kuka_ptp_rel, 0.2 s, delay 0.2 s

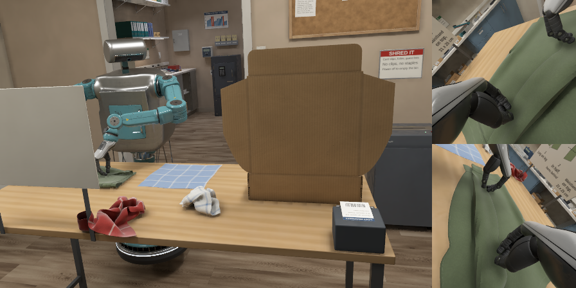R joints 78 42 -83 110 52 -67 44, 501 -123 24, -12 -6 -99, 87 47 -14, 5, tips 15 37 124, 21 57 126, 4 56 125. L joints 81 31 -83 94 54 -67 45, 560 96 23, -13 4 -99, -92 36 14, 5, tips 15 -37 124, 21 -57 125, 4 -56 125. Torso joints 255. Base. Camera 1890 983 536, -93 -26 -27, -25 97 -7

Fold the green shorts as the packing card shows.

R: PTP_REL {A1 -0.11, A2 -0.03, A3 -0.05, A4 -0.07, A5 -0.13, A6 0.10, A7 0.01}
R: GRIP(4.9)
L: PTP_REL {A1 -0.10, A2 0.01, A3 -0.03, A4 -0.04, A5 -0.09, A6 0.10, A7 0.00}
